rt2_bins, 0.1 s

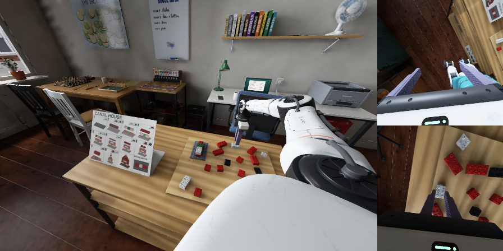R 301 -751 61, 0 0 -100, -52 85 0, 29. L 359 257 494, 0 0 -100, 0 -100 0, 128. Base. Head -49 33. Camera 128 -68 597, 55 -64 -55, -76 -65 0

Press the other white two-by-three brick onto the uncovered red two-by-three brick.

0 128 128 128 128 128 128 198 128 128 128 128 128 128 0 128 128 128 128 128
